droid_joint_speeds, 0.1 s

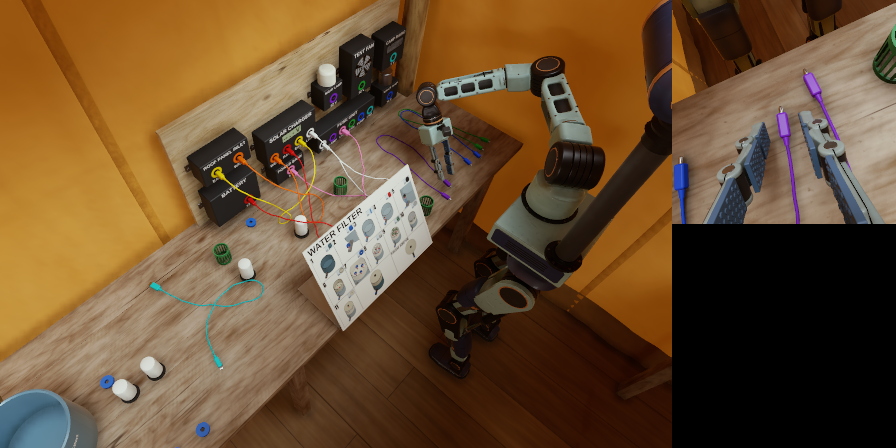R joints 57 90 71 96 -68 94 -135, 379 -80 51, -54 10 -84, 17 99 0, 35. Torso joints 421. Base. Camera -56 939 1229, 39 -41 -82, -72 -69 1

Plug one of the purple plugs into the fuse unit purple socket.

[-0.01, -0.35, -0.02, 0.12, 0.33, -0.04, -0.01, 0.75, -0.129, 0.000, 0.000, 0.00]
